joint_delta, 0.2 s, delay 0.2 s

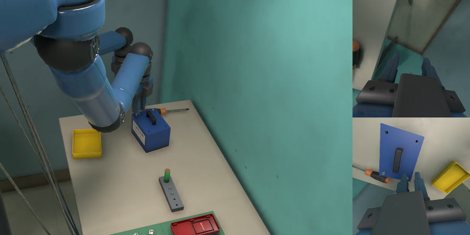R joints -39 24 74 0 -99 112, 470 100 142, 0 -1 -100, -95 -30 1, 18. L joints 16 25 58 0 -83 163, 561 350 59, 0 0 -100, 2 100 0, 55. Torso joints 808. Base. Camera -215 -873 1076, 52 58 -63, 79 -61 9

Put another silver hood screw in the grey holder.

R493537402503566436500 L500500501500500500500 B500500500
